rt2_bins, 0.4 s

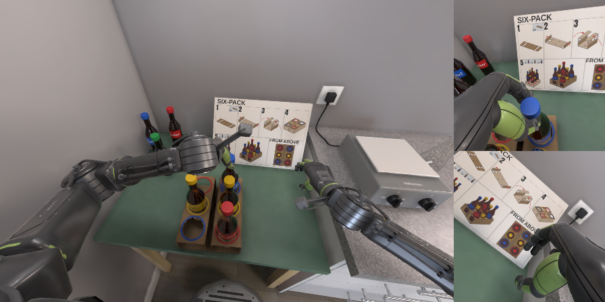R 487 -219 133, 47 6 -88, 87 11 47, 44, tips 15 17 124, 24 76 125, 6 76 125, -10 40 66, -22 39 60. L 452 37 226, 18 -40 -90, -91 -42 0, 18, tips 15 -30 124, 23 -62 125, 6 -64 125, -10 -43 56, -22 -42 51. Base. Head 6 45. Camera 104 8 625, 70 8 -71, 11 -99 0

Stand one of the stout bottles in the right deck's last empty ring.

0 128 128 128 128 128 128 139 128 128 128 128 128 128 128 128 128 128 128 128 128 128 128 129 128 117 128 128 130 246 128 128 128 128 128 128 128 128 128 128 128 128 128 128 128 128 128 128 128 128
